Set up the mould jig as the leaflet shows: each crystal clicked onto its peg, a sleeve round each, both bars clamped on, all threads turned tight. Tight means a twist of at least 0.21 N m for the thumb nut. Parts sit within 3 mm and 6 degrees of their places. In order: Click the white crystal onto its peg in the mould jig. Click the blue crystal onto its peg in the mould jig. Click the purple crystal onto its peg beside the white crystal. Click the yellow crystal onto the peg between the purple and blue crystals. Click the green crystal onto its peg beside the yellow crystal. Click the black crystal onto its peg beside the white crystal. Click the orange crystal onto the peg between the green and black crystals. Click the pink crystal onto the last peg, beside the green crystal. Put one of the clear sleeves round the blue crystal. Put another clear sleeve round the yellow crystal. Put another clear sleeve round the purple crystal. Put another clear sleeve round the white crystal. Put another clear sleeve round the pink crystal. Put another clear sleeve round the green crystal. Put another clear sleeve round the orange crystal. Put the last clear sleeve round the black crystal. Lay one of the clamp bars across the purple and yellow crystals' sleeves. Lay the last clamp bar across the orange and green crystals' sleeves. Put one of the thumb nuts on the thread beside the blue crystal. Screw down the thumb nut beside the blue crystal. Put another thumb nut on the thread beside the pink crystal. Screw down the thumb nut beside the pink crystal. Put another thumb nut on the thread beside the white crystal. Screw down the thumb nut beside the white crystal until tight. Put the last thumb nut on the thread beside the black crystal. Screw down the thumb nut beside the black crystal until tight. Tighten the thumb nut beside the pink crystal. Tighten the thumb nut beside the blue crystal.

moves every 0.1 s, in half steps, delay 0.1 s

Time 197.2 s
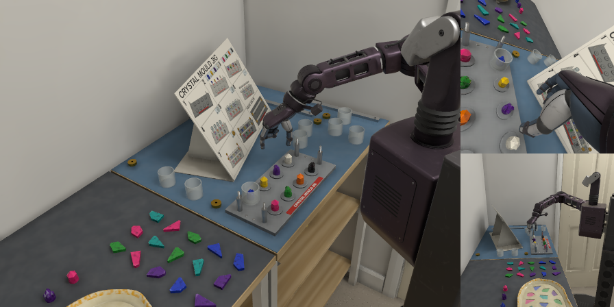C535 R522667497500600499401499487039t513504604i512575606m505536562r492534555l482532550e610610500

R555500586501510498500
R557500587500512500500
R555506586502512501500
R552516580503510499500
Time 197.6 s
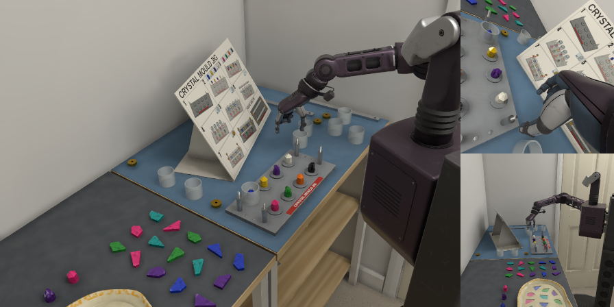C535 R534667516500600499400500495039t513504604i512575606m505536562r492534555l482532550e620614500

R539526564501508498500
R524536539500506500500
R511532518502506501500
R505516504
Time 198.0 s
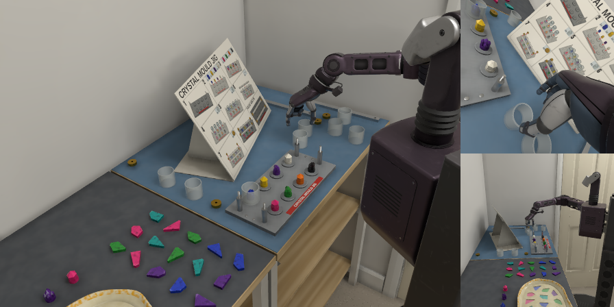C535 R542672530500600499400500501039t513504604i512575606m505536562r492534555l482532550e623620501

hold
hold
hold
hold
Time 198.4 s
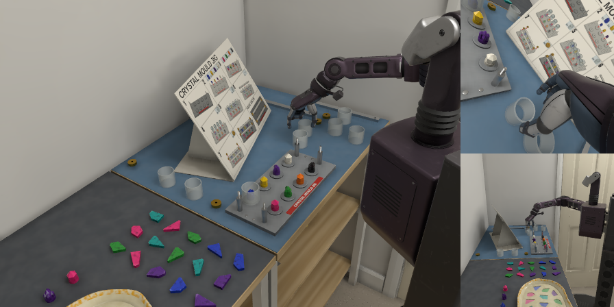C535 R543675531500600500400500503039t513504604i512575606m505536562r492534555l482532550e624621501

hold
R497498497
hold
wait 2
R499510497e495500502
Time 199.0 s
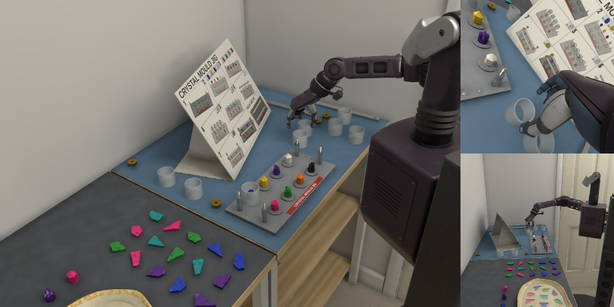C535 R543674531500600500400500503039t513504604i512575606m505536562r492534555l482532550e624621501

R499520497e495506502
R499530497e497512501
R501536498
R501534498
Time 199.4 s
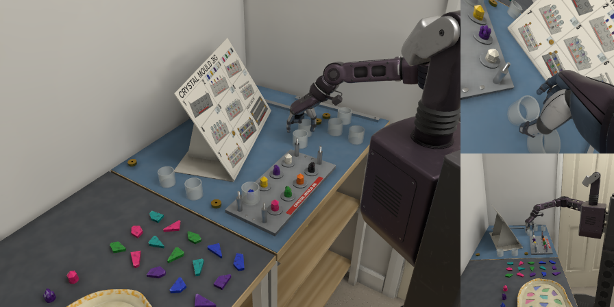C535 R543679531500600500400500503039t513504604i512575606m505536562r492534555l482532550e623622501

R499524497
R499512497
hold
R499500497
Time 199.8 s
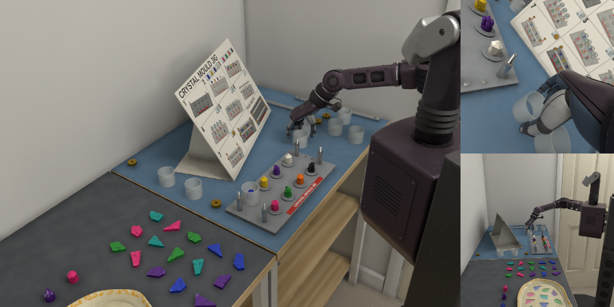C535 R543684531500600500400500503039t513504604i512575606m505536562r492534555l482532550e623625501

Rt500505500i500497500
hold
Rt500505500i500497500
Rt500504500i500497500
Rt500504500i500496500
Rt500504500
Ri500496500
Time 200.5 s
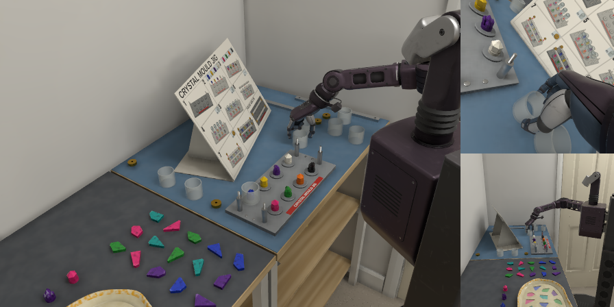C535 R543684531500600500400500503030t513511604i513570606m505536562r492534555l482532550e623625501

Rt501500500i500499500
Rt500504500i500495500m500500499l500501499
Rt501509499i501492499m500500497r500500497l500500498
Rt500509499l501500498
Rt500510499i501491499m500500497l501500498
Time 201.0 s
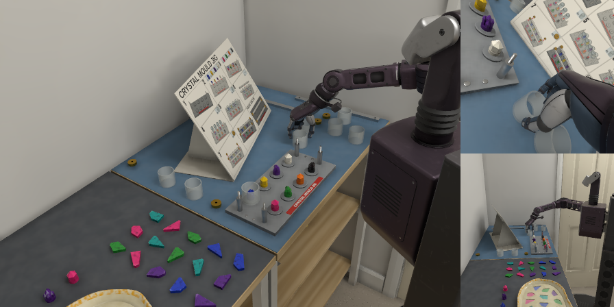C535 R543684531500600500400500503027t513512604i513568606m505536560r492534554l482533549e623625501

Rt500510499i501490499m500500497r500500498l501501498
Rr500500498
Rm500500497r500500498l500500498
R499492497
R498466495m500500497r500500498l500500498
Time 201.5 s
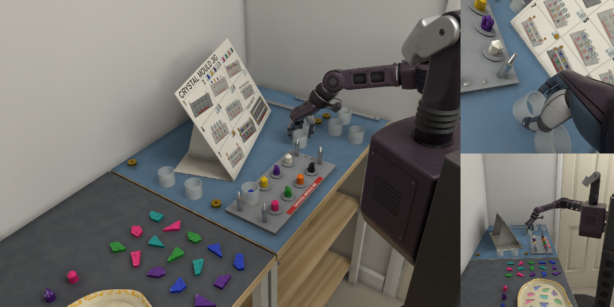C535 R543684531500600500400500503027t512513605i513568605m505536557r492534551l483533546e623625501

R495436491
R488414479e503452497
R479404464t501510499m500501499r499501498l500501499e500444496
R467412446499498497500e492444494
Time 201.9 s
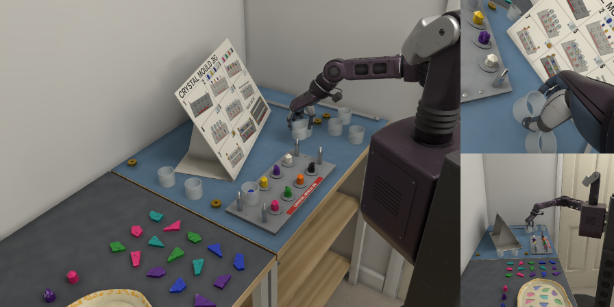C535 R542673529499600500400499503027t512513605i513568605m505536554r492534549l482533544e624619500

R459428431e484444493
R450446416
R447466408m500501499r500501499l500501499
R444482405
